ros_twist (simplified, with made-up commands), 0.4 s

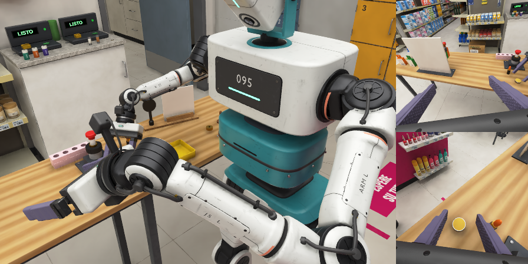R 338 -399 858, 54 39 -75, 59 -81 0, 68. L 574 -57 1130, 32 -80 -50, -93 -37 0, 128. Base. Camera 668 487 1531, -53 -68 -51, -77 63 -4

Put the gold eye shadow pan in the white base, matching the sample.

right_twist: {linear: {x: -0.007, y: 0.007, z: -0.080}, angular: {x: 0.00, y: 0.00, z: 0.00}}
right_gripper: {position: 0.068}
left_twist: {linear: {x: 0.000, y: 0.000, z: 0.000}, angular: {x: 0.00, y: 0.00, z: 0.00}}
left_gripper: {position: 0.128}
cmd_vel: {linear: {x: 0.000, y: 0.000}, angular: {z: 0.000}}
